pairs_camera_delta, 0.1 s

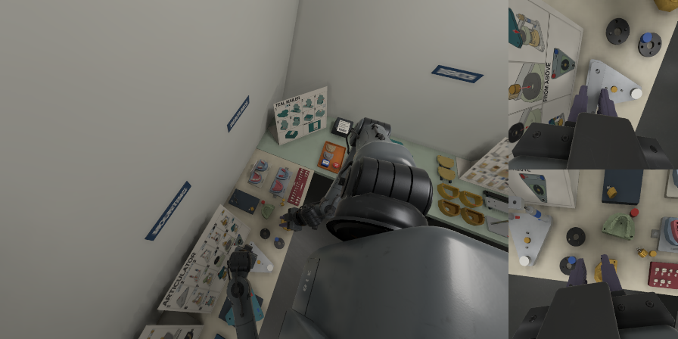R 144 262 852, -42 37 83, 16 -87 47, 27. L -31 393 799, 9 30 95, 91 36 -20, 21. Base. Camera 1019, 0 -48 -88

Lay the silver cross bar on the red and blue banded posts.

R: position x=+0 y=+0 z=+0 | L: position x=+0 y=+0 z=+1 grip=-21 | base forward=+0 left=+0 turn_left=+0.0
